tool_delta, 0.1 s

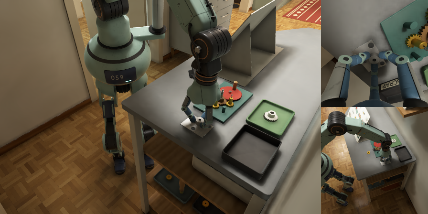R 116 491 509, 0 100 1, 97 0 -23, 24, tips 0 -20 146, 17 10 147, -17 9 146. Base. Camera 510, -1 65 76, 100 1 0

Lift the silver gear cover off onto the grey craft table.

R500500484500500500506t500497499i503502499m498501500 B500500500
